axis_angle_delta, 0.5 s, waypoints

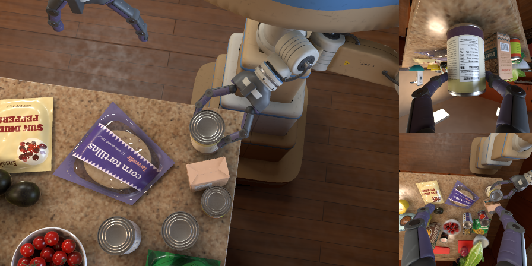R 252 -340 374, 6 2 -100, -2 100 2, 121, tips 0 -69 146, 0 68 147. L 306 -147 98, 64 -64 -42, 70 71 -1, 65, tips 0 44 146, 0 -38 146. Camera 561 -140 1000, -25 -3 -97, -15 99 1

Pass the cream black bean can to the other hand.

right position: 10.8 -1.7 -5.3; rotation: 0.25 -0.94 0.25 26.3; gripper: 12.1; thumb: 0.0 0.0 0.0; index: 0.0 0.0 -0.1
left position: 1.7 -0.8 10.7; rotation: -0.01 -0.03 -1.00 13.4; gripper: 5.0; thumb: 0.0 -3.4 -0.9; index: 0.0 5.1 -2.1
